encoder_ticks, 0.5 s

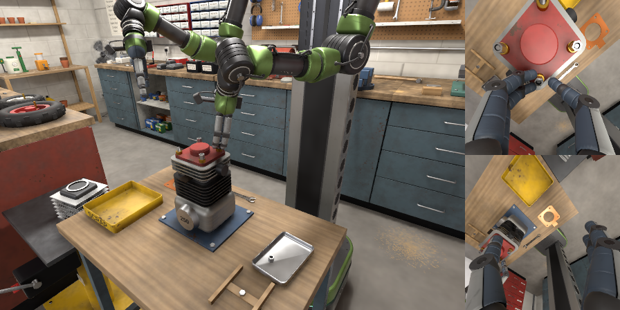R joints 23 15 107 41 -106 121, 534 -335 385, 0 0 -100, -59 -81 0, 126, tips 0 -75 146, 12 74 147, -12 74 147. L joints -24 17 81 42 -104 69, 505 -63 256, 13 -15 -98, -76 -65 0, 17, tips 0 18 145, 12 -17 146, -12 -17 147. Torso joints 829. Base. Camera 1027 395 549, -70 -56 -44, -61 79 -4
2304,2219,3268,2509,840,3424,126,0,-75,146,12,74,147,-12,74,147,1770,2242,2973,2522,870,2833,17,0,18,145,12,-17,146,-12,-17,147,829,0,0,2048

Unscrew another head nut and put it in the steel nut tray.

2305,2218,3271,2510,840,3424,126,0,-75,146,12,74,147,-12,74,147,1778,2271,2930,2508,774,2665,0,0,8,145,12,-8,147,-12,-11,147,829,0,0,2048
